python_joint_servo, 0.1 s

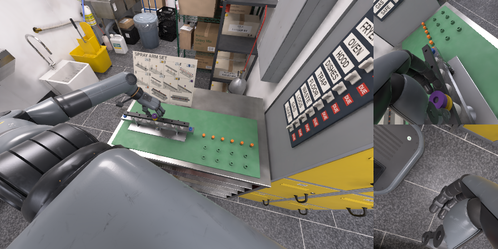R joints -37 12 -8 78 11 -55 -5, 13 -337 701, -78 0 -62, 62 1 -78, 32, tips 17 23 124, 26 71 125, 6 71 124, -15 71 121. L joints -19 70 3 109 102 -64 -70, 395 404 1031, 1 -1 -100, -35 94 -1, 35, tips 17 -20 124, 26 -71 124, 6 -72 125, -13 -40 62. Torso joints 877. Base. Head 31 57. Camera 109 36 1618, 47 27 -84, 51 -86 0
right.servo_j([-0.654, 0.214, -0.147, 1.361, 0.193, -0.961, -0.090])
right.gripper.move(0.032)
right.move_thumb(0.017, 0.023, 0.124)
right.move_index(0.026, 0.071, 0.125)
right.move_middle(0.006, 0.071, 0.124)
right.move_ring(-0.015, 0.071, 0.121)
left.servo_j([-0.331, 1.218, 0.050, 1.894, 1.789, -1.117, -1.218])
left.gripper.move(0.035)
left.move_thumb(0.017, -0.020, 0.124)
left.move_index(0.026, -0.071, 0.124)
left.move_middle(0.006, -0.072, 0.125)
left.move_ring(-0.013, -0.040, 0.062)
torso.move(0.877)
base.move(0.000, 0.000, 0.000)
head.move(0.533, 1.001)

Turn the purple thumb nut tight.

right.gripper.move(0.031)
right.move_index(0.026, 0.071, 0.124)
right.move_middle(0.006, 0.070, 0.125)
left.servo_j([-0.528, 1.227, 0.116, 2.045, 1.583, -0.810, -0.758])
left.move_thumb(0.017, -0.021, 0.124)
left.move_index(0.025, -0.072, 0.124)
left.move_ring(-0.013, -0.040, 0.066)
